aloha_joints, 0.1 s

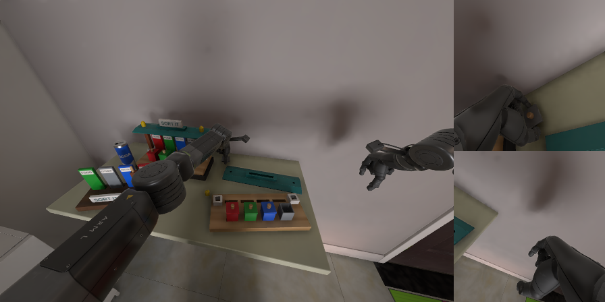R joints 112 80 -102 102 69 -67 44, 499 -466 120, 0 0 -100, 95 -31 0, 37, tips 15 11 124, 15 83 126, 6 43 74, -10 40 66, -21 39 59. L joints 87 -8 -80 19 59 -54 33, 735 23 17, 0 0 -100, -100 1 0, 28, tips 15 -17 124, 15 -76 125, 6 -43 74, -10 -40 66, -22 -39 60. Torso joints 254. Base. Camera 121 -1 500, 81 2 -58, 3 -100 0
[1.519, -0.133, -1.401, 0.340, 1.021, -0.948, 0.574, 0.29, 0.015, -0.017, 0.124, 0.015, -0.076, 0.125, 0.006, -0.043, 0.074, -0.010, -0.040, 0.066, -0.022, -0.039, 0.060, 1.954, 1.391, -1.782, 1.783, 1.208, -1.166, 0.774, 0.39, 0.015, 0.011, 0.124, 0.015, 0.083, 0.126, 0.006, 0.043, 0.074, -0.010, 0.040, 0.066, -0.021, 0.039, 0.059, 0.254, 0.000, 0.000, 0.000]

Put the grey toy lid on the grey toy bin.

[1.515, -0.155, -1.395, 0.294, 1.025, -0.930, 0.551, 0.23, 0.015, -0.020, 0.124, 0.015, -0.071, 0.125, 0.006, -0.043, 0.074, -0.010, -0.040, 0.066, -0.022, -0.039, 0.060, 1.954, 1.390, -1.783, 1.782, 1.208, -1.166, 0.774, 0.39, 0.015, 0.011, 0.124, 0.015, 0.083, 0.126, 0.006, 0.043, 0.074, -0.010, 0.040, 0.066, -0.022, 0.039, 0.060, 0.254, 0.000, 0.000, 0.000]
